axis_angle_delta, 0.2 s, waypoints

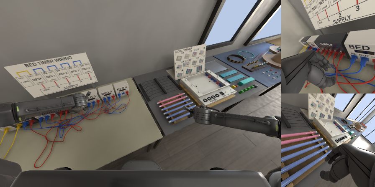R 419 -330 133, 10 10 -99, 71 -71 0, 27, tips 12 20 104, 17 59 105, 4 59 105, -11 59 103, -23 61 92. L 457 406 132, 14 -3 -99, -17 -99 1, 26, tips 13 -20 104, 17 -58 105, 3 -58 105, -11 -59 102, -23 -61 92. Base. Head 0 50. Camera 130 0 704, 64 0 -77, 0 -100 0

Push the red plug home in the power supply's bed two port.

right position: 0.0 0.0 0.0; gripper: 2.7; thumb: 0.0 -0.1 0.0; index: 0.0 0.0 0.0; middle: 0.0 0.0 0.0; ring: 0.0 0.0 0.0; little: 0.0 0.0 0.0
left position: -0.7 7.7 -2.1; rotation: 0.03 0.00 1.00 17.3; gripper: 2.6; thumb: 0.0 0.0 0.0; index: 0.0 0.0 0.0; middle: 0.0 -0.1 0.0; ring: 0.0 -0.1 0.0; little: 0.0 0.0 0.0
head: -0.1 0.0
